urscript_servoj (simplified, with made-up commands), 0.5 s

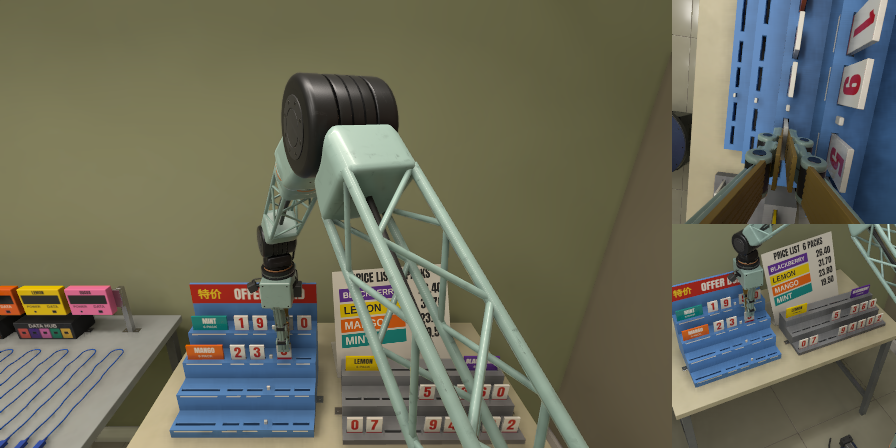R joints -25 45 89 0 46 -65, 812 366 208, 0 0 -100, 100 0 0, 4. Torso joints 167. Base. Camera 73 210 857, 94 0 -34, 0 -100 0
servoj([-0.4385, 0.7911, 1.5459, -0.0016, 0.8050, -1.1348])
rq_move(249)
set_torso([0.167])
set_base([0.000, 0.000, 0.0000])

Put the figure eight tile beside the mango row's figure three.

servoj([-0.4384, 0.7981, 1.5483, -0.0008, 0.7964, -1.1357])
rq_move(255)
